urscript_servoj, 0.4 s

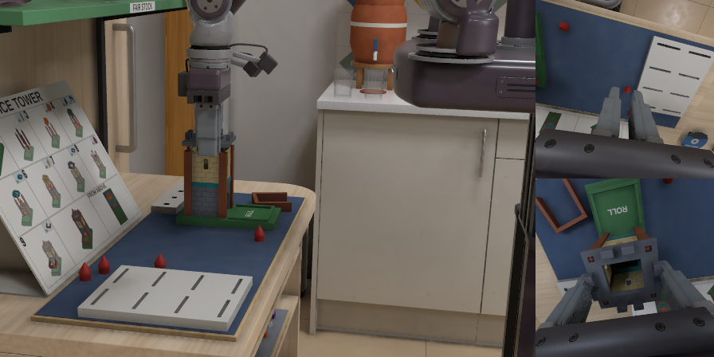R joints -26 42 37 59 0 42 24, 488 22 174, -1 -1 -100, -3 100 0, 85. L joints 14 24 33 96 0 26 -11, 420 281 209, 0 0 -100, -5 100 0, 16. Torso joints 897. Base. Camera 112 1452 467, 18 -95 -25, -98 -19 2
servoj([-0.4590, 0.7319, 0.6409, 1.0327, -0.0030, 0.7413, 0.4270]) # right
rq_move(24) # right
servoj([0.2491, 0.4231, 0.5820, 1.6764, -0.0053, 0.4582, -0.1909]) # left
rq_move(211) # left
set_torso([0.897])
set_base([0.000, 0.000, 0.0000])

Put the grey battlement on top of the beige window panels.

servoj([-0.4579, 0.7526, 0.6447, 1.0238, -0.0030, 0.7247, 0.4260]) # right
rq_move(74) # right
set_base([0.000, 0.000, -0.0001])
